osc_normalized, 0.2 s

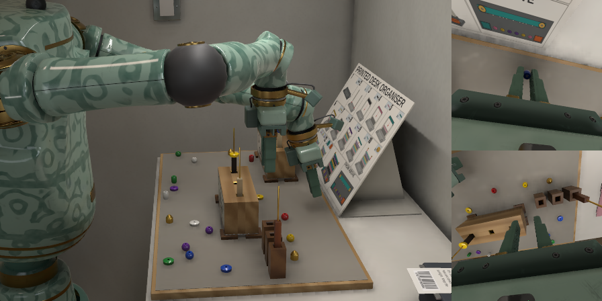R 512 -96 988, 0 0 -100, 1 -100 0, 27. L 643 57 859, 25 0 -97, 0 -100 0, 13. Camera 348 -1192 1412, 7 94 -34, 100 -8 -1

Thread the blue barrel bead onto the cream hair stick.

[0.013, -0.256, 0.070, 0.000, 0.000, 0.000, 0.51, -0.171, -0.094, 0.191, 0.000, 0.000, 0.000, 0.99]
